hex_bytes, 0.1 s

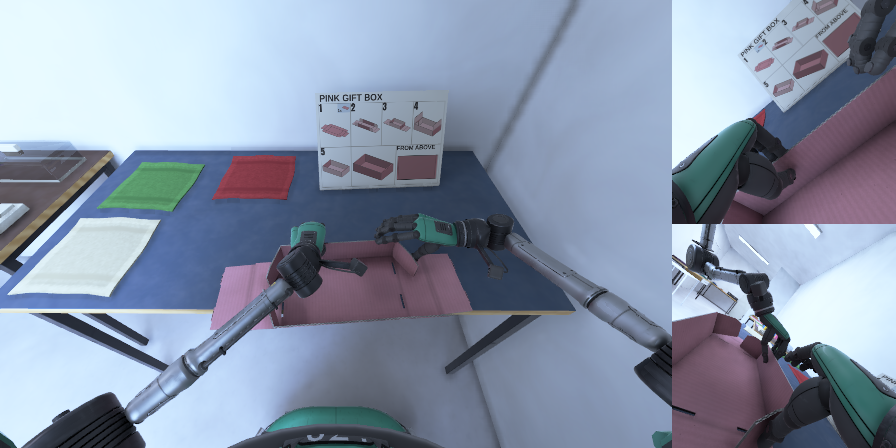R 146 499 363, -67 74 7, -74 -67 8, 96, tips 14 -13 122, 21 106 124, 4 107 125, -13 107 121, -28 105 102. L -45 520 387, -1 94 34, -2 34 -94, 0, tips 15 -36 124, 22 -50 125, 4 -50 123, -12 -48 121, -27 -50 109. Base. Head 0 44. Camera 575, 0 74 67, 100 0 0

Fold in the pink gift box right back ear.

8358528487FF8327D1000800800800800800800800800800800800800800800800800800800800800800FFF800800800800800800800800800800800800800800800800800800800800
